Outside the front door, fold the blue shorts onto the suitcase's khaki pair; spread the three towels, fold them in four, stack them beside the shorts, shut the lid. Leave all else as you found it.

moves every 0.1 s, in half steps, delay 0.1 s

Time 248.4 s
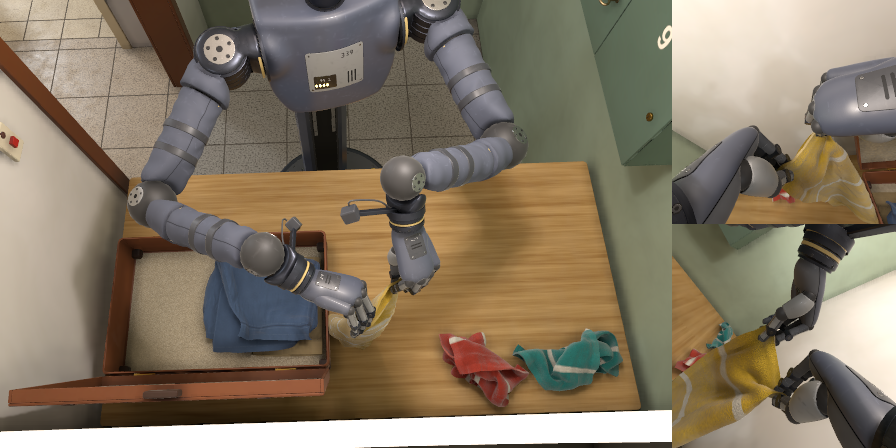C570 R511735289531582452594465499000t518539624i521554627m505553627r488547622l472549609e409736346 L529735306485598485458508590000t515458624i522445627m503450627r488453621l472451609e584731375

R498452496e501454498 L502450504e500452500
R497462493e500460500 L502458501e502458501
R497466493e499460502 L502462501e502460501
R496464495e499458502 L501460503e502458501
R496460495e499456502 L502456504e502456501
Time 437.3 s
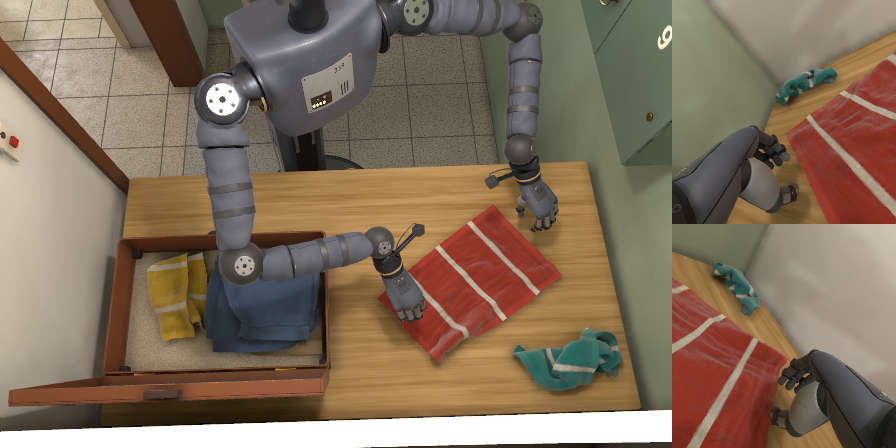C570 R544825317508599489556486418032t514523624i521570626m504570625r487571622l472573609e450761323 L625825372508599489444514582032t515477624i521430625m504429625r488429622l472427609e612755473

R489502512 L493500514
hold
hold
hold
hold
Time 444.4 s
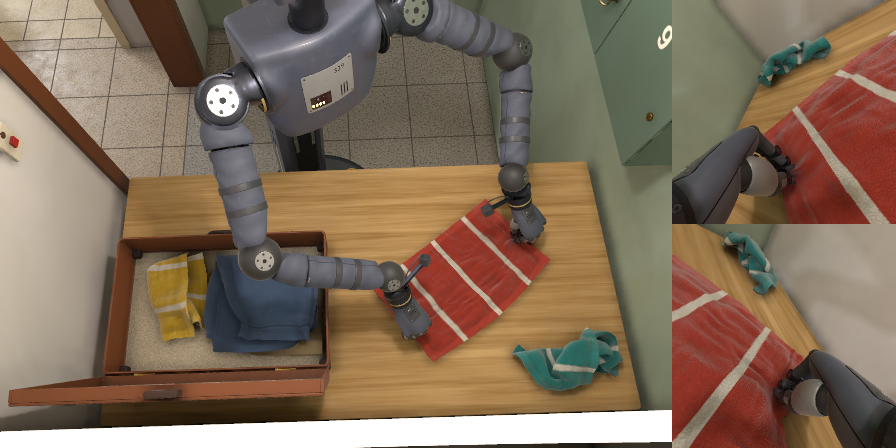C570 R550845306501600499563498422000t514549623i522551626m504546625r487547622l472549610e459766327 L624845366501600498437502578000t515462626i522448626m505448626r488453622l472451609e608766460

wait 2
R500500500
hold
R500498500 L502500501
R500494500 L502496501
R501488498502500501500 L502490501502500501500
R501484498 L501484498
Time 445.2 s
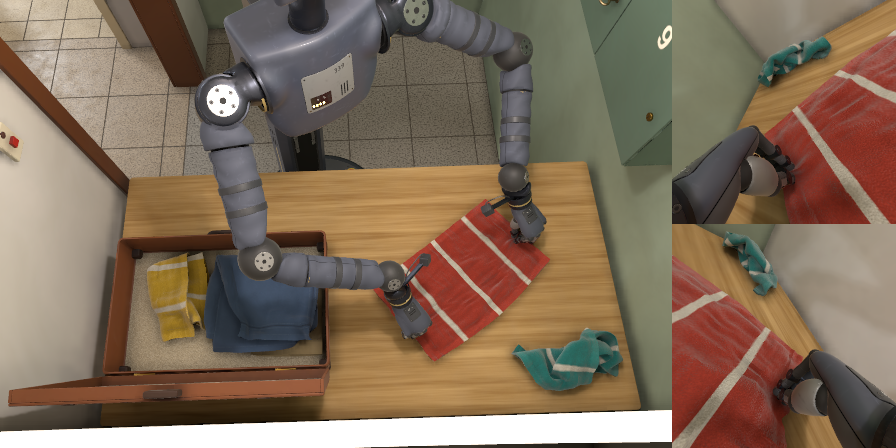C570 R550844307501600499563498422000t514550623i522551626m504546625r487547622l472549610e459766327 L624845366501600499437502578000t515462626i522448626m504449626r488453622l472451609e609766461

R500478500 L501480498
R497476501 L500476500
R498472499498500499500 L501470503
R498468499t501494501i499498499m500505500r500504500l500501500 L502468501498500499500e509480508
R498466499497500498500i499499499l500504500 L500466500497500498500e509480508
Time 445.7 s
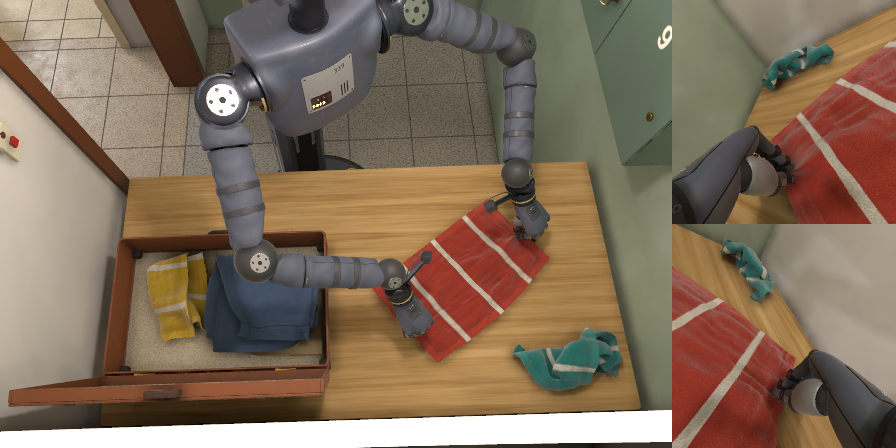C570 R550838306502600499563498422000t514550623i522551626m504546625r487547622l472549610e458763325 L624838366501600499437501578000t515462626i522448626m504449626r488453622l472451609e610764462

R499466502497500498500t500494500i500499499m500504501 L500464500497500498500
R497464501497500498500t501513493i499488496m500499500 L499464502497500498500
R498464499497500498500t502518491i499486495m500497499e491480489 L501466503497500498500
R498464499497500498500t500509496i499491497m499500500 L501464503497500498500
R498464499t499498500i498498499m499502501 L499462502497500498500
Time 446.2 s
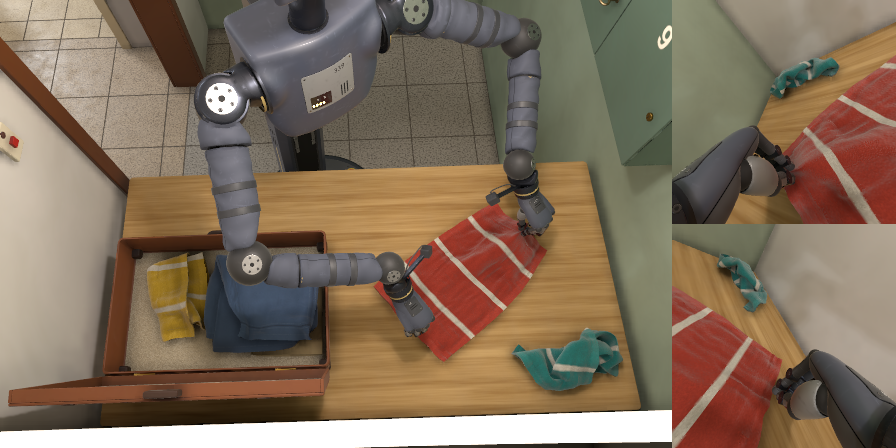C570 R550828306504600496563494422000t515548622i524551626m504548624r487551622l472553610e455759322 L624829366503600496437505578000t515462626i522447626m504449626r488453622l472451609e612759465

R497462498497498498500t499497500m499503501 L497460501498500496500
R496460495 L493460500498498496500
R496456492497498498500i500497499 L491456499497498498500
R494454491498496496500 L488454499497498498500
R494454491497496498500i500498500e483472489 L488454499497496498500
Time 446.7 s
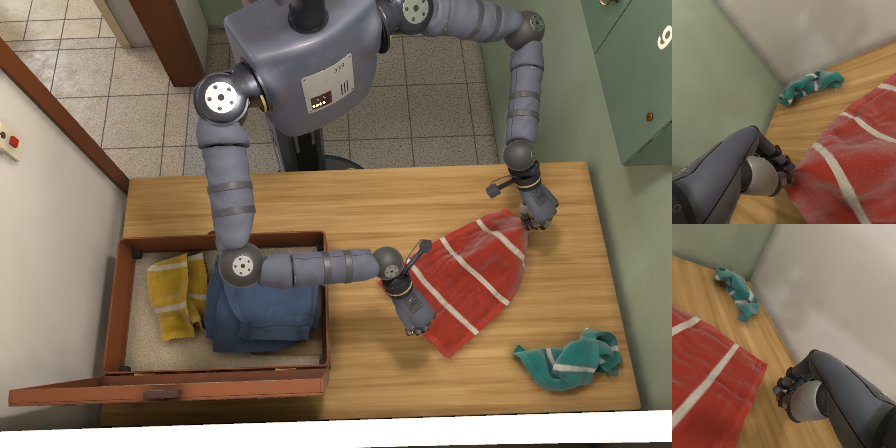C570 R549817305506600493564491423000t514546622i523553626m503549624r487551622l472553610e452755320 L623818366506600493437510577000t515462626i522447626m504449626r488453622l472451609e613756467

R494452491497498498500e486470488 L487454498497496498500
R494454491497498498500m500501501 L488452499497498498500
R494456491497496498500 L488454499497498498500
R496462492498496496500 L490462500497496498500
R497472493 L493474500
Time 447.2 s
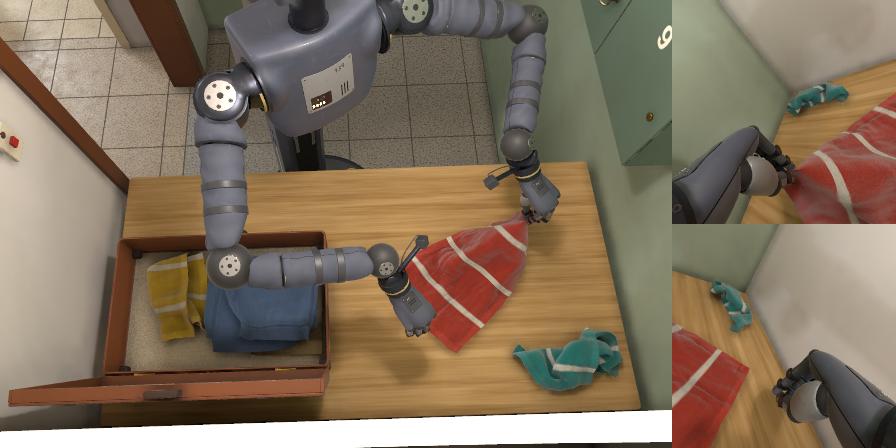C570 R548805302509599490566487426000t514545622i523552626m503550625r487551622l472553610e448748317 L620805366509599490434513574000t515462626i522447626m504449626r488453622l472451609e614752469

R499486497i499498499 L496486499
hold
hold
hold
Rm501499500
hold
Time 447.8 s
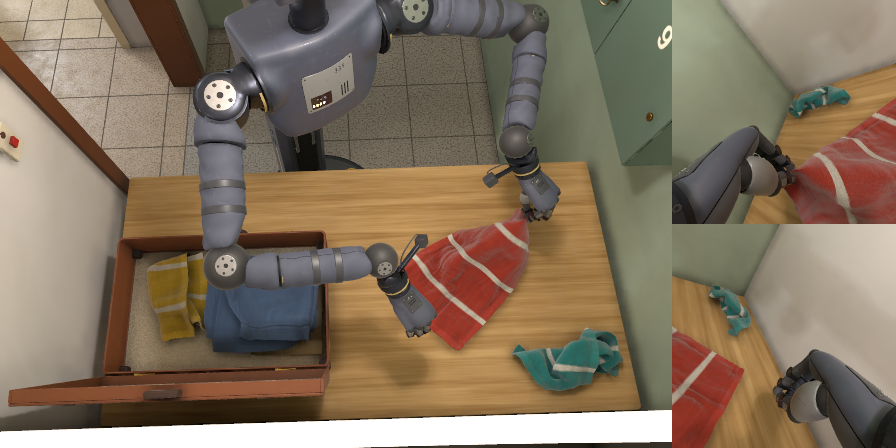C570 R548802302510599490566486426000t514545622i522552626m503550625r487551622l472553610e446747317 L619803366509599489434514574000t515462626i522447626m504449626r488453622l472451609e614752469

hold
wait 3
R504510505499498502500t500498500i500500501m500502500r500502500l500502500 L500504500
R508524510501498503500t499489502i501508502m499510501r500509500l499509501 L500508500
R516540516505496503500t499478502i502520502m499518501r500517500l500518500 L498514499
R523550520505496503500t500477501i500519500m500520500r500520500l501519499e529518507 L498518499e499502497
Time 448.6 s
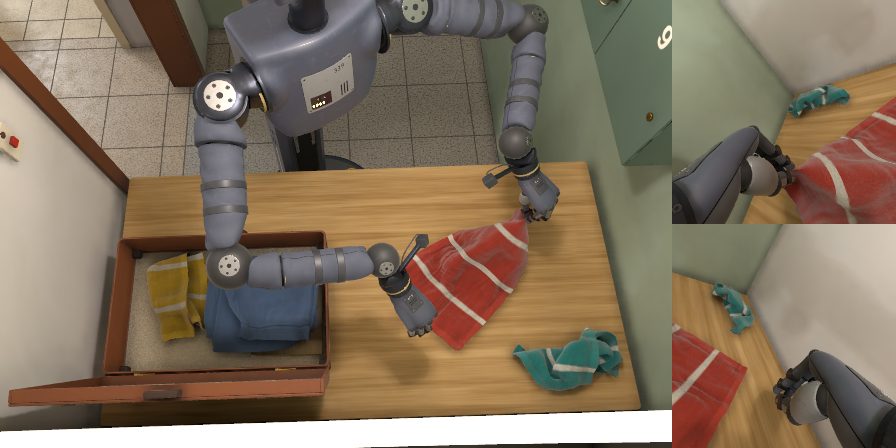C570 R549806303508599491567487427001t514539623i523555627m503555626r487556622l471559610e448748317 L619804366509599489434514574000t515462626i522447626m504449626r488453622l472451609e614752469

R523554520504496505500t501485500i499517500r500513500 L498522499e499502497
R523552520504496505500i498507497r500507500 L498520499
R523552520506496506500 L497520501
R523552520507494504500 L497520501
R521552519505494503500i500500499 L497520501
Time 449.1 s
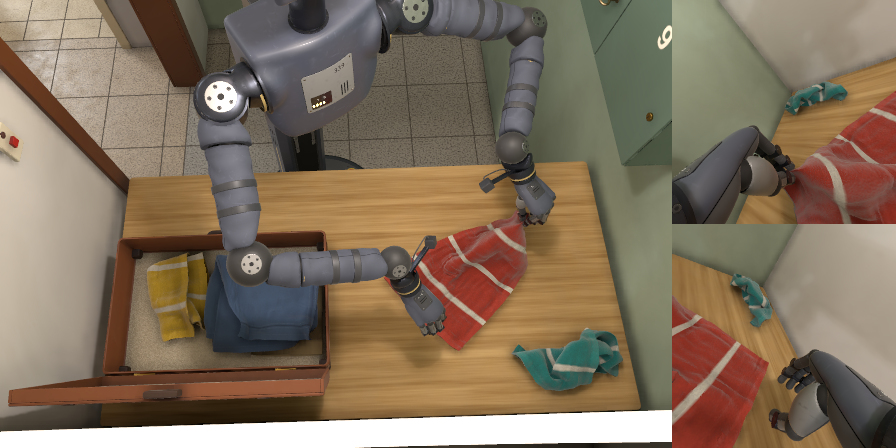C570 R555820308504600496570494429037t514520624i522573626m503572626r487573622l473575609e456753320 L619810365509599490434514574000t515462626i522447626m504449626r488453622l472451609e614754468

R517552518505496503500t501501501i499499500 L498518499
R514546515i499499500 L498514499
R509542511 L498512499
R506540509e517516511 L497510501
R506538506 L499510502
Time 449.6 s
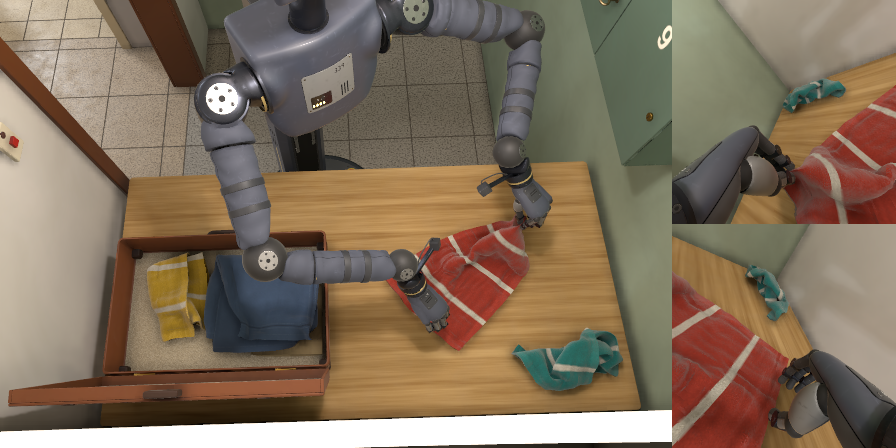C570 R559834313502600499572498431036t515521625i521572626m503572626r487573622l473575609e463760325 L618814365509599489434514574000t515462626i522447626m504449626r488453622l472451609e613756467

R505530503 L500508500
R502528504
R502524501 L500502500
R500522500
R498520499 L500502500
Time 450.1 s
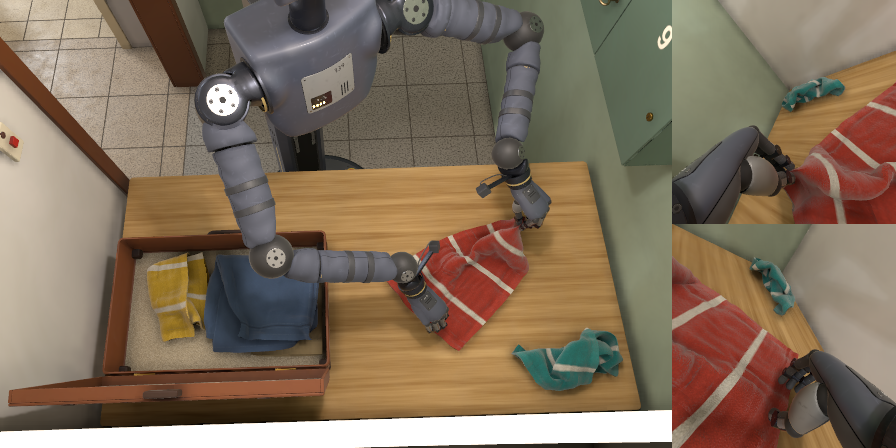C570 R560841313502600499572498431036t515521625i521572626m503572626r487573622l473575609e465764327 L618815365509599489434514574000t515462626i522447626m504449626r488453622l472451609e613757467

R500518500
R500514500
R500510500
R500506500
hold
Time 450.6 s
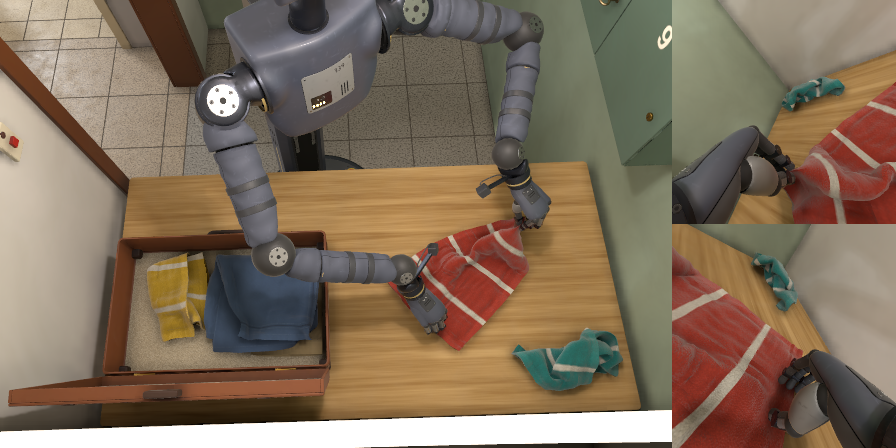C570 R560845313502600499572498431036t515521625i521572626m503572626r487573622l473575609e466766329 L618816365509599489434514574000t515462626i522447626m504449626r488453622l472451609e613757467

hold
Rt500505500i500493500m501494500r500494500l500495500
L500500500
Rt500506500i500492500m500494500r500494500l500495500
Rt500505500i500492500m500494500r500494500l500495500
Rt500505500i500492500m500494500r500494500l500495500
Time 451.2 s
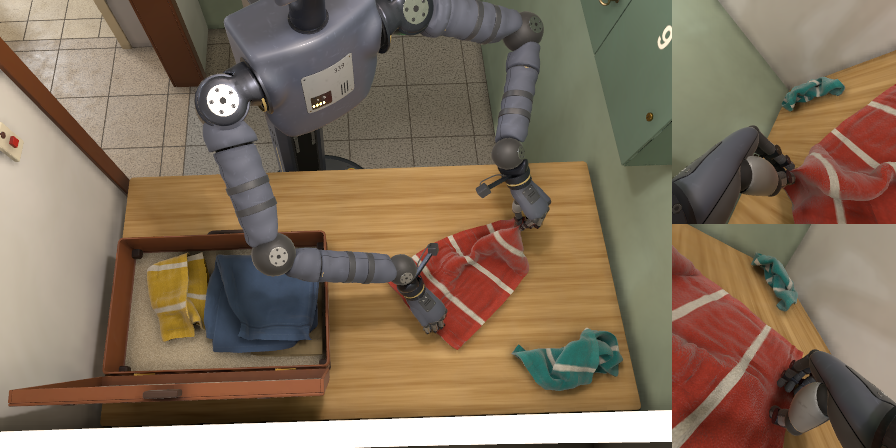C570 R560845313502600499572498431026t515525625i521566626m504567626r487567622l473570609e466767329 L618816365509599489434514574000t515462626i522447626m504449626r488453622l472451609e613757467

Rt500505500i500492499m500494500r500494500l500495500
Rt500506500i500491499m500494500r500494500l500496500
Rt500506499i500492499m500494499r500494500l500496500
Rt500506499i500493499m500494499r500494500l500496500
Rt500506500i500494499m500494500r500494500l500496500
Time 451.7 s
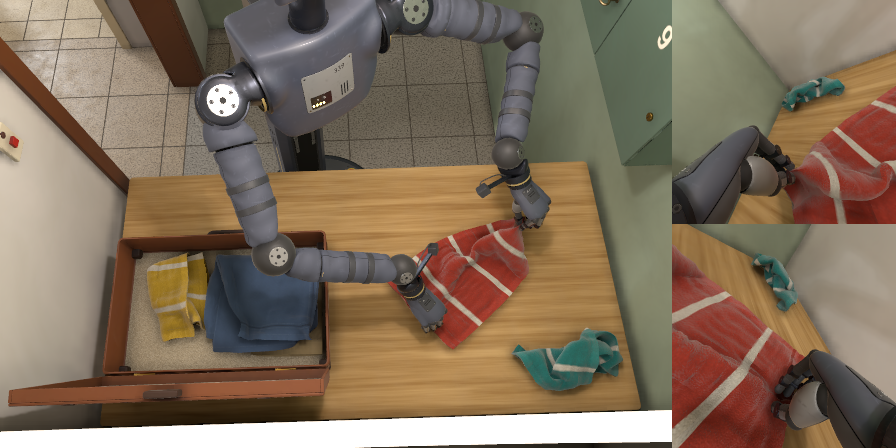C570 R560845313502600499572498431009t515532625i521554626m504558626r487558622l472563609e466767329 L618816365509599489434514574000t515462626i522447626m504449626r488453622l472451609e613757467

Ri500495499m500495500r500494500l500496500
Rt500506500i500495499m500494500r500494499l500496500
Rt500502499m500493499r500494499l500496500
Rt500506498i500498499m500497498l500494500
Rt501524492i499490496m501493496l500492500
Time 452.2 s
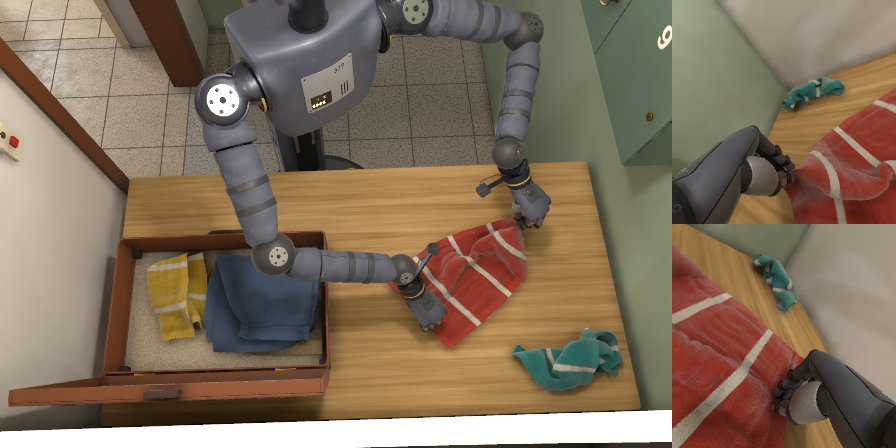C570 R560845313502600499572498431004t516533626i521550626m504553627r487549621l472557609e466766329 L618816365509599489434514574000t515462626i522447626m504449626r488453622l472451609e613757467

Rt504540482i498482491m501489493
Rt506549471i497477487m501486492
Rt506545473m501489494
Rt508536477i497476487
hold
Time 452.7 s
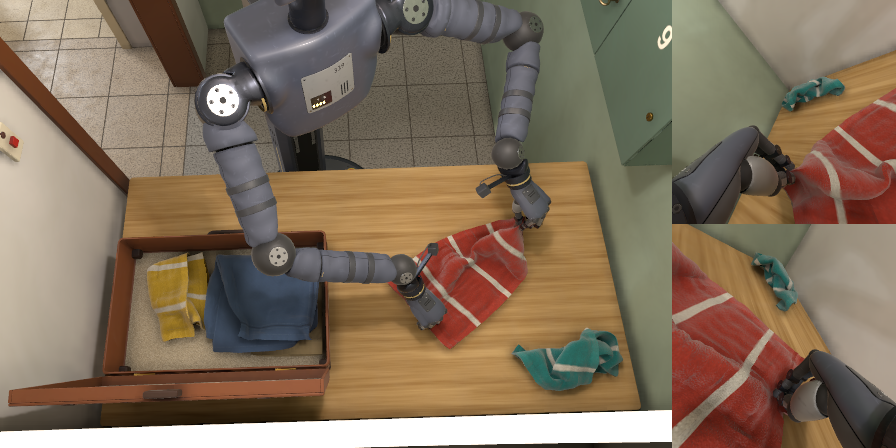C570 R560845313502600499572498431000t514547621i522549625m506548623r487547621l472549609e466767329 L618816365509599489434514574000t515462626i522447626m504449626r488453622l472451609e613757467

hold
hold
R499496502495500497500t507532479
R499490502493500493500t505520489i498486493m500499498r500507501l498506501
R499488502494500494500t502493501i500507500m500510501r499515501l498515502
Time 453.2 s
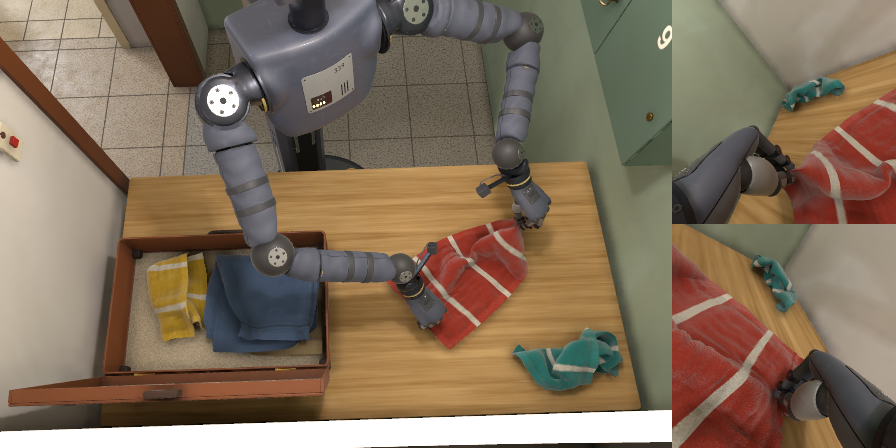C570 R560845314504600497572495431000t513548621i522549625m504548623r487547621l472549609e466767329 L618816365509599489434514574000t515462626i522447626m504449626r488453622l472451609e613757467

R498486499t502473504i500520501m499520502r500525502l500521501
R500488500t502472504i501521500r500516500l502520499
R501492498t501478502i500517500m500516501r501509499
Rm501509500r501505499l501507499
Rt500498499
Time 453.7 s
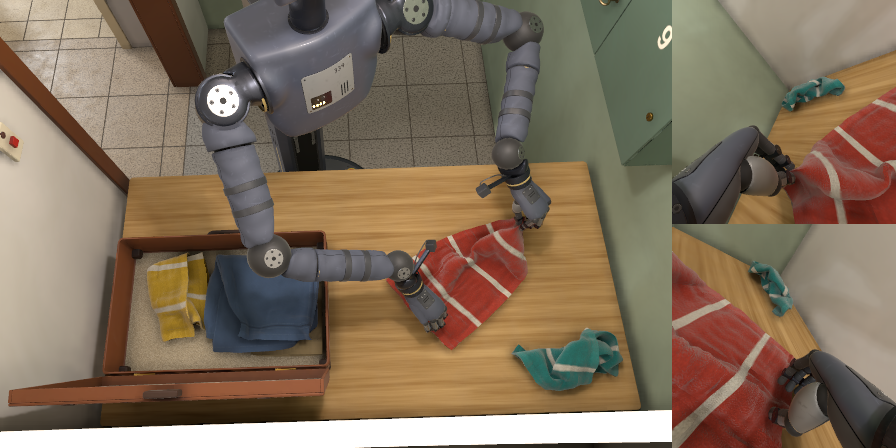C570 R560842313505600495572493431034t515521625i521572626m503570625r487570622l472574609e464767328 L618816365509599489434514574000t515462626i522447626m504449626r488453622l472451609e613757467

hold
hold
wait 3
R497500505502500501500t500495500i500505500m500505500r500505500l500505500
R494502508502500504500
R493506507
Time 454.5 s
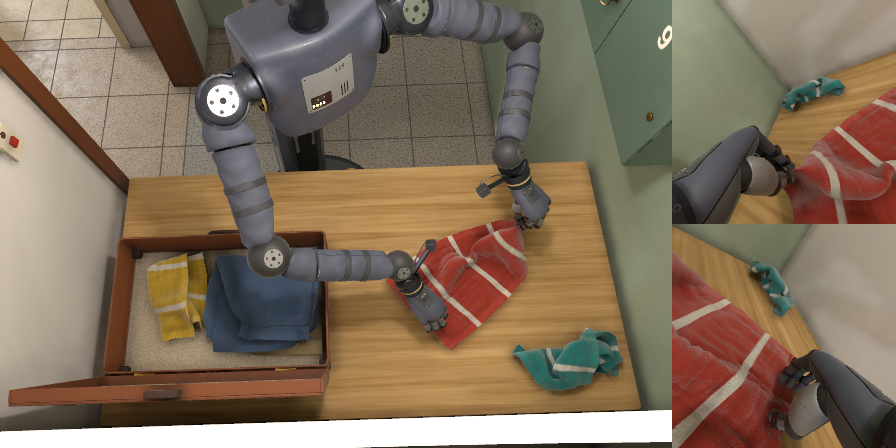C570 R559842314505600496572494431042t515519624i521575626m504576625r488576622l472578609e464767328 L618816365509599489434514574000t515462626i522447626m504449626r488453622l472451609e613757467

R494510508m500501500
R497512505e502500501
R499510502
R500508500
R500508500
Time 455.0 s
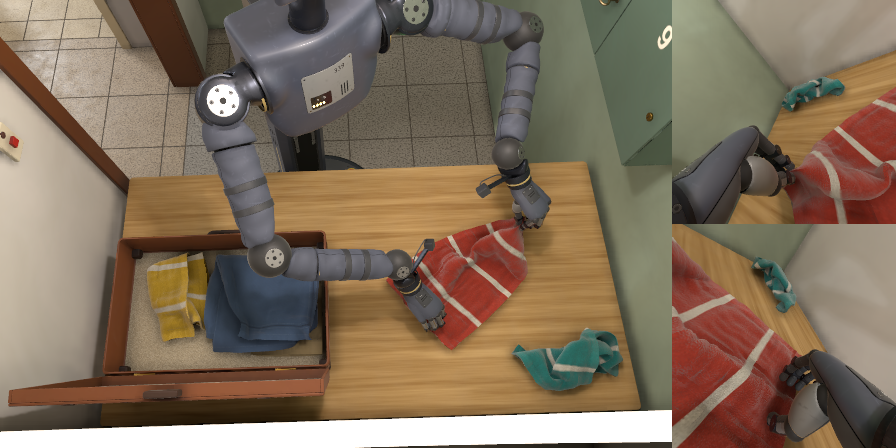C570 R558845315504600496572495431047t515516624i521578626m504578625r488578622l472580609e464767329 L618816365509599489434514574000t515462626i522447626m504449626r488453622l472451609e613757467

hold
hold
Rt500504501i500495500m500496500r500496500l500496500
Rt500505501m500495500r500495500l500495500
Rt500505500i500494500m500495500r500495500l500495500
Rt500506500i500494500m500495500r500494500l500495500
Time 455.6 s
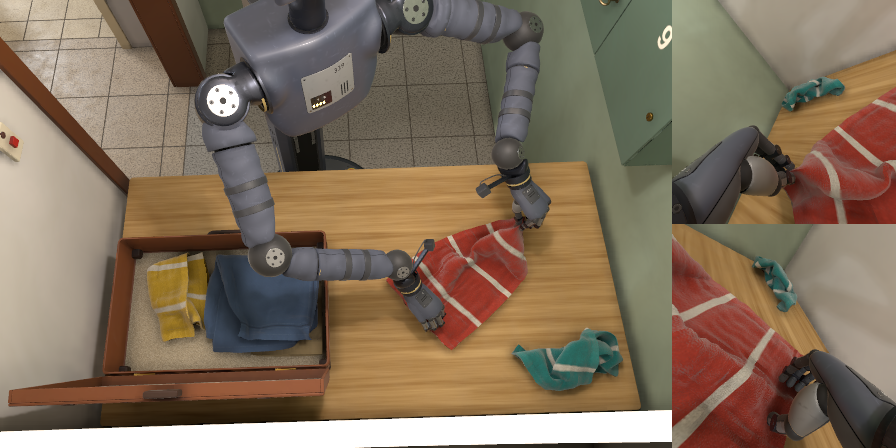C570 R559845315504600496572495431043t515517625i521574626m504575625r488575622l472577609e464767329 L618816365509599489434514574000t515462626i522447626m504449626r488453622l472451609e613757467

Rt500506500i500494500m500495500r500495500l500495500
Ri500494500m500495500r500494500l500495500
Rt500506500i500494500m500495500r500494500l500495500
Rt500507500i500494500m500495500r500494500l500495500
Ri500494500m500495500r500494500l500495500
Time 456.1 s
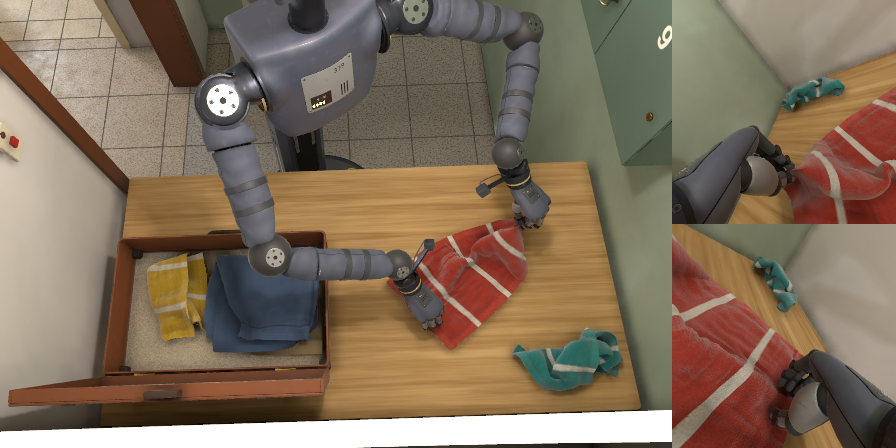C570 R559845315504600496572495431029t515523625i521566626m504568625r488567622l472570609e464767329 L618816365509599489434514574000t515462626i522447626m504449626r488453622l472451609e613757467

Rt501507500i500494500m500495500r500494500l501495500
Rt501507500i500494500m500495500r500494500l501494500
Rt500507499i500493499m500495500r500494500l500495500
Rt500507499i500493499m500495500r500494500l500495500
Rt500507500i500494500m500495500r500494500l500495500
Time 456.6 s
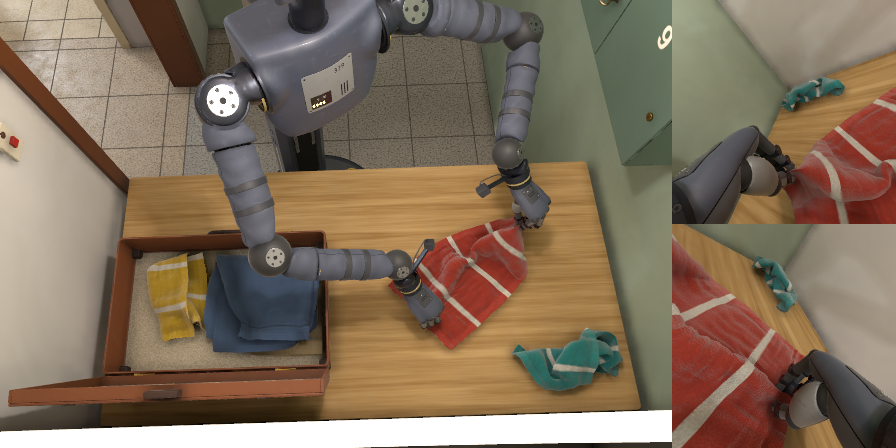C570 R559845315504600496572495431012t515532625i521557626m504560625r488557622l473561609e464767329 L618816365509599489434514574000t515462626i522447626m504448626r488453622l472451609e613757467

Rt500506500i500495500m500495500r500494500l500495500
Rt500507500i500493499m500495500r500494499l500495500
Rt500508499i500493498m500494500r500495499l500495500
Rt500505499i500496499m500494500l500494500
Rt500505498i499497499m500493499l500495500
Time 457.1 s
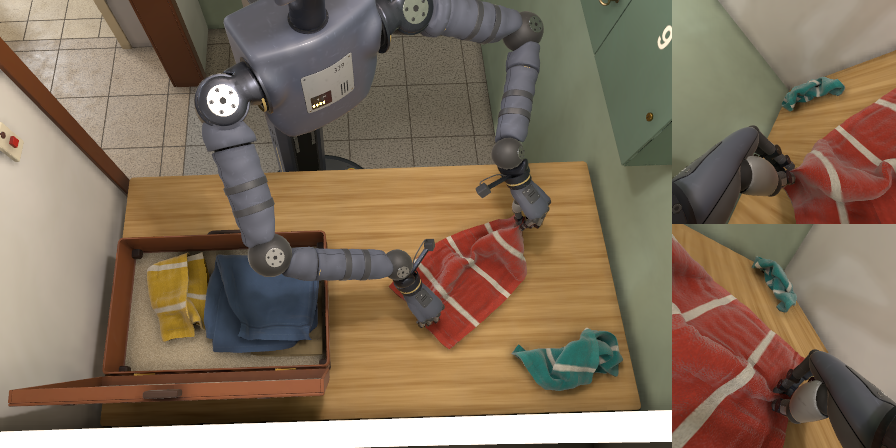C570 R559845315504600496572494431004t515534626i522552626m504554626r488548621l472554609e464767329 L618816365509599489434514574000t515462626i522447626m504448626r488453622l472451609e613757467

Rt501517495i499492497m500496497
Rt503534487i498482493m501492495
Rt506548474i497474487m501488492
Rt508550470i497471485m501486492
hold
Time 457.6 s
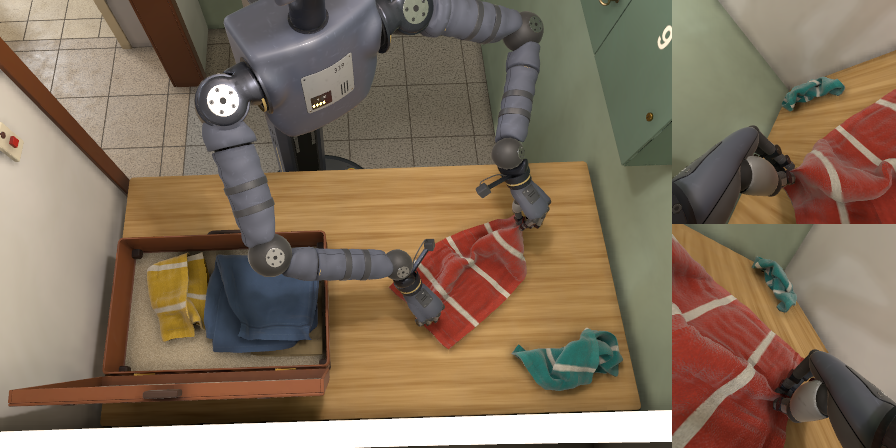C570 R559845315504600496572494431001t513536626i518552626m504553626r488547621l472549609e464767329 L618816365509599489434514574000t515462626i522447626m504448626r488453622l472451609e613757467

hold
hold
R500500500m502485492
R500496500 L500498500
R498490499t507549471
R498486499 L500496500
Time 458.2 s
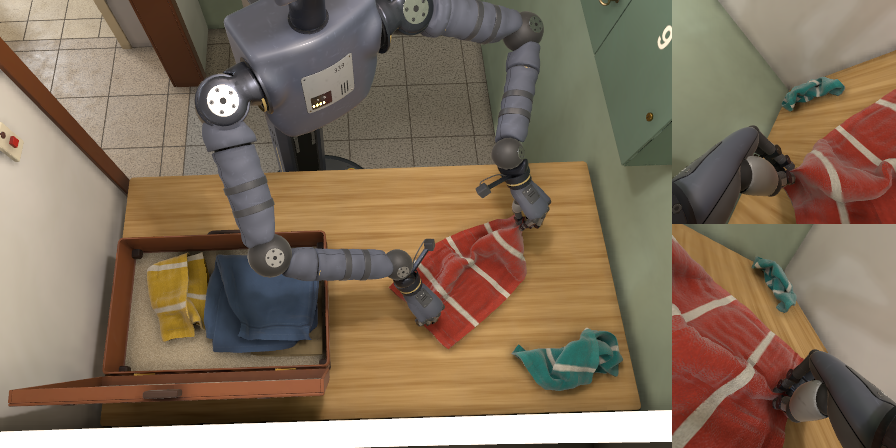C570 R559845315504600496572495431000t515537625i522552626m501552626r488547621l472549609e464767329 L618816365509599489434514574000t515462626i522447626m504448626r488453622l472451609e613757467

R498480499 L500494500
R497476498 L500492500
R493472493 L502492501
R491470489499502497500 L501492503
R490466486 L499492502
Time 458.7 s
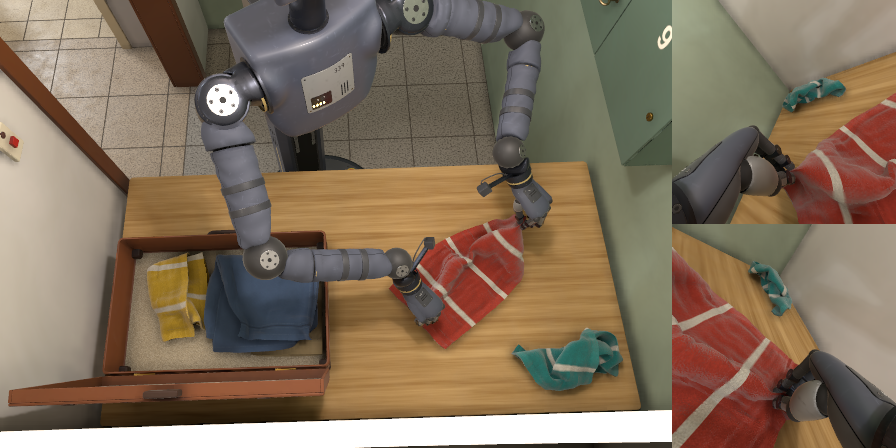C570 R558838314504600496572494431000t515537625i522552626m501552626r488547621l472549609e462765327 L619814365509599489434514574000t515462626i522447626m504448626r488453622l472451609e613756467

R489464488498502499500 L500490500
R490464486498502499500e488476485 L502490501
R492464487498502499500 L501490503
R490464486498502499500 L501490503
R489462488498502499500 L502490501
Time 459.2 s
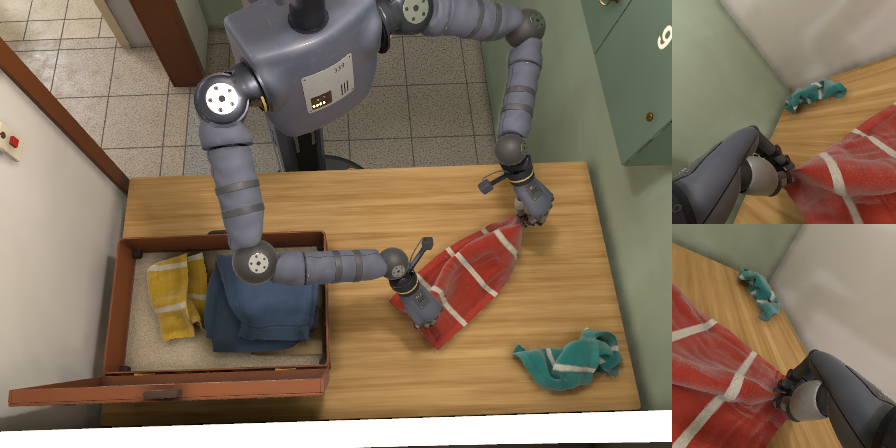C570 R555829310506600494571492430000t515537625i522552626m501552626r488547621l472549609e458760323 L619812366509599489434514574000t515462626i522447626m504448626r488453622l472451609e613755468

R488460485498502499500 L502488501
R489460488498502499500 L502486501
R490458486498502499500 L502486501
R488456485497502498500 L501484503
R488456485498502496500e482474488 L501482503
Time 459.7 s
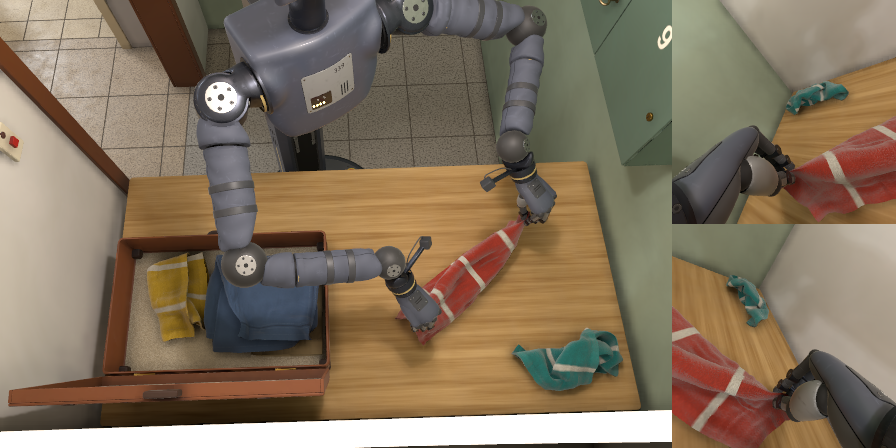C570 R552818307507599492569490428000t515537625i522552626m501552626r488547621l472549609e453755320 L619808366509599489434514574000t515462626i522447626m504448626r488453622l472451609e614753469

R487456487498502496500 L501482503
R487456487498502499500 L502484501501498498500
R488456485498504499500 L502484501
R492464487498502499500 L502486501
R494474491498502499500 L502490501
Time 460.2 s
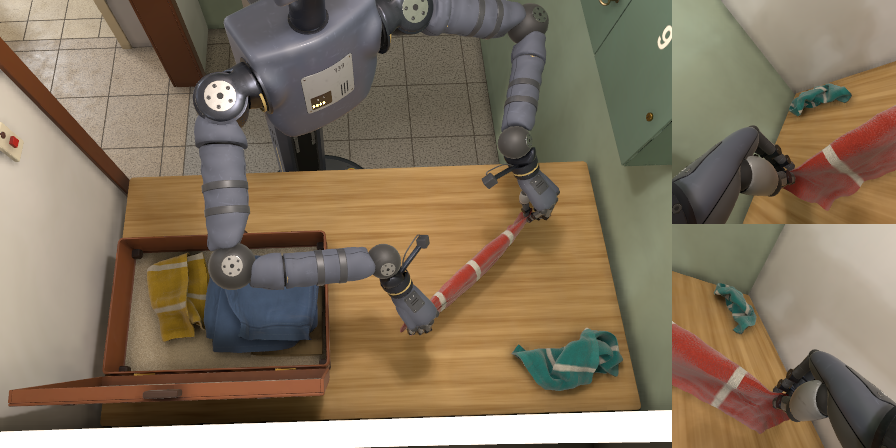C570 R549806303509599490567487427000t515538625i522552626m501552626r488547621l472549609e449749318 L620804366510599490433514573000t515462626i522447626m504449626r488453622l472451609e614752469

R496486495 L501494503
hold
hold
hold
B500500502
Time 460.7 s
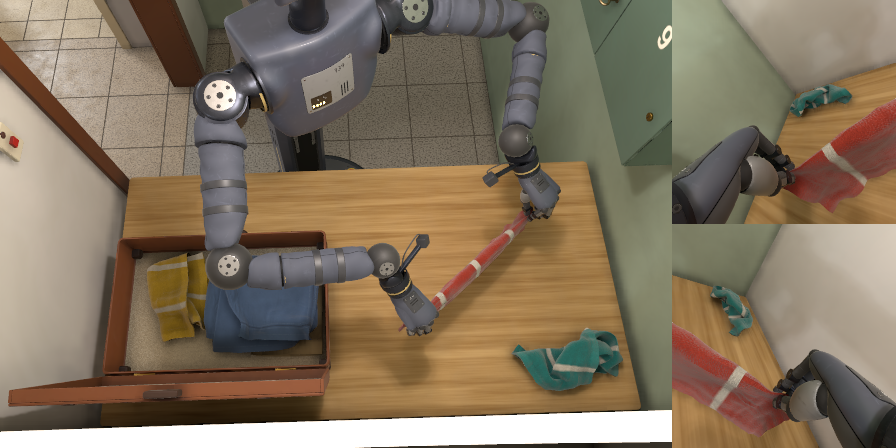C570 R549804302509599490567486427000t515538625i522552626m501552626r488547621l472549609e448747317 L620803367510599490433514573000t515462626i522447626m504449626r488453622l472451609e614751469

B500500513
L502500501 B500500531
R501500503 L504500505 B500500547
R504500505 B500500554
B500500551
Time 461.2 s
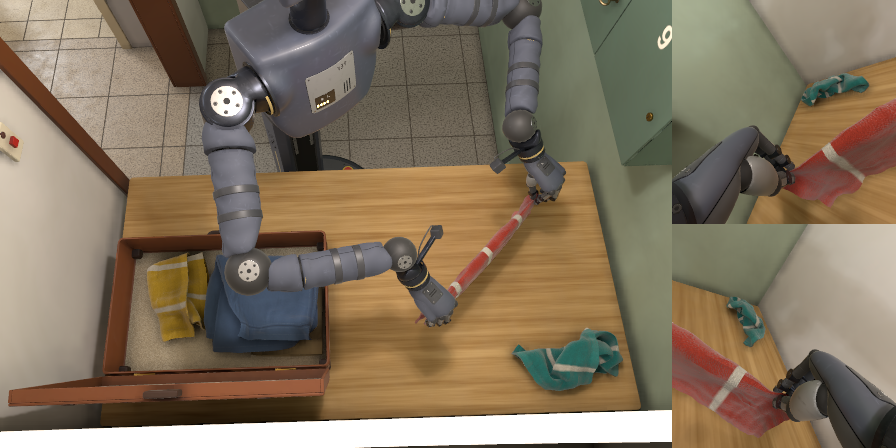C570 R562804309511599491574486434000t515538625i522552626m501552626r488547621l472549609e457747315 L626803381511599491426514566000t515462626i522447626m504448626r488453622l472451609e612751480

B500500538
B500500519
R494500494 L498498496
R493500493 L497500493500500500500
L499500497
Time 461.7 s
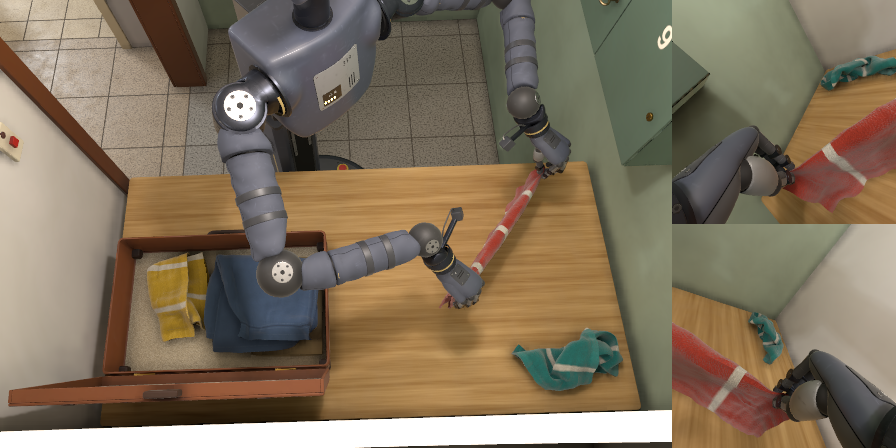C570 R575804318511599492579486441000t515538625i522553626m501552626r488547621l472549609e473747313 L632803395512599492420514559000t515462626i522447626m504448626r488453622l472451609e606751495

R500500500
hold
hold
hold
R498500499 L498500499
